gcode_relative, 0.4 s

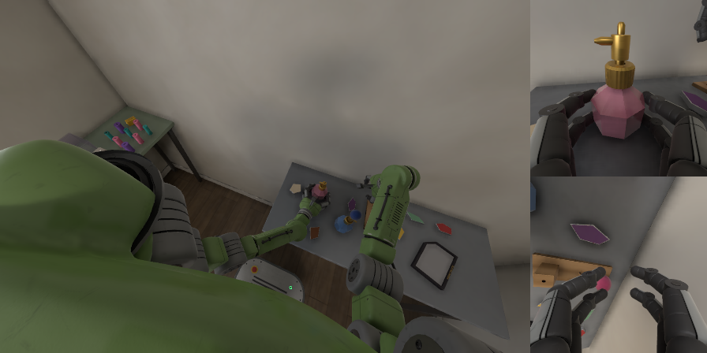R 607 -259 122, 37 -9 -92, 86 40 31, 34, tips 18 -25 146, 18 25 146, -18 25 146, -18 -25 146. L 558 -61 31, 95 -20 -22, -21 -98 0, 60, tips 18 39 146, 18 -38 146, -18 -39 146, -18 37 146. Base. Camera 96 27 815, 48 21 -85, 40 -92 0

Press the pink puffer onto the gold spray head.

T1 G91 G1 X8.6 Y-51.9 Z-23.6 A-9.6 B10.7 C29.4 S34.5
T2 G91 G1 X0.1 Y-0.3 Z-0.1 A0.0 B0.0 C0.0 S46.0
